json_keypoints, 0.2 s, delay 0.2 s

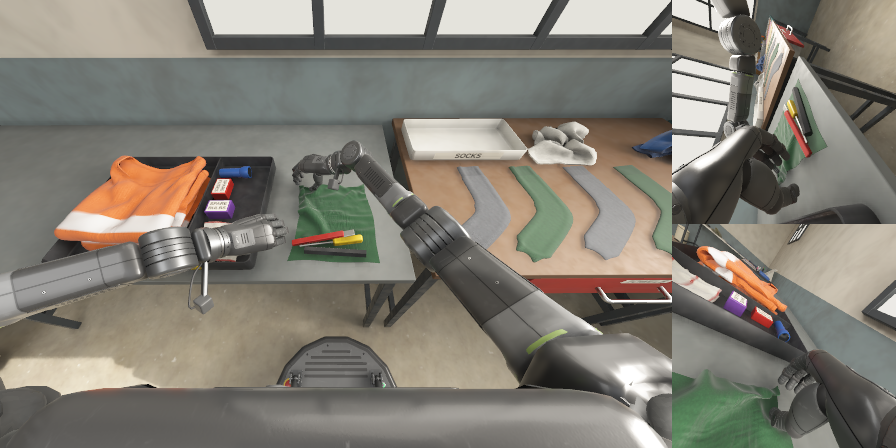R 629 106 23, 12 32 -94, 35 87 35, 34, tips 15 22 124, 21 72 125, 4 71 125, -12 72 122, -28 74 109. L 382 169 80, 58 0 -81, -17 98 -12, 35, tips 15 -22 124, 21 -72 125, 4 -72 125, -12 -72 122, -28 -74 109. Base. Head 0 52. Camera 90 3 561, 58 0 -82, 0 -100 0
{"right": {"points": [614.4, 66.9, 136.0, 619.8, 82.1, 14.1, 638.6, 129.1, 32.8], "thumb": [15.1, 22.4, 124.2], "index": [21.2, 71.5, 125.2], "middle": [3.8, 71.2, 125.4], "ring": [-12.3, 71.5, 121.8], "little": [-27.6, 73.8, 109.4]}, "left": {"points": [312.2, 168.6, 177.5, 377.6, 195.8, 76.8, 387.0, 142.1, 83.5], "thumb": [15.4, -21.8, 124.3], "index": [21.1, -71.8, 125.4], "middle": [3.7, -71.9, 125.1], "ring": [-12.3, -71.6, 121.5], "little": [-27.7, -74.2, 109.3]}, "base": [0.0, 0.0, 0.000], "head": [0.002, 0.908]}

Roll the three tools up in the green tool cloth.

{"right": {"points": [621.0, 81.6, 152.7, 623.6, 87.5, 29.5, 644.6, 139.0, 46.0], "thumb": [14.9, 18.2, 124.7], "index": [20.5, 72.1, 125.8], "middle": [3.8, 71.1, 125.4], "ring": [-12.2, 71.6, 121.8], "little": [-27.6, 74.1, 108.8]}, "left": {"points": [312.7, 168.8, 177.3, 378.1, 196.0, 76.6, 387.6, 142.3, 83.3], "thumb": [15.4, -22.0, 124.3], "index": [21.3, -71.7, 125.1], "ring": [-12.7, -71.5, 121.8], "little": [-27.7, -74.3, 109.3]}, "base": [-0.1, 0.0, 0.000]}
